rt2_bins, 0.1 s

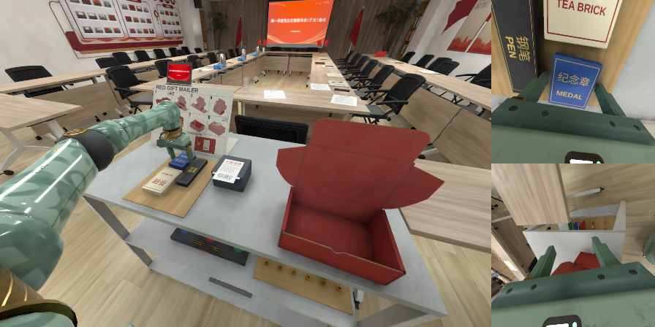R 554 -348 193, 46 10 -88, -87 -16 -47, 69. L 606 544 22, 1 -1 -100, -6 100 -1, 89. Base. Head 26 38. Camera 214 38 452, 70 35 -62, 44 -90 0

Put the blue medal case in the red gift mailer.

0 128 128 128 128 128 128 95 128 127 128 128 128 128 98 128 128 128 128 128
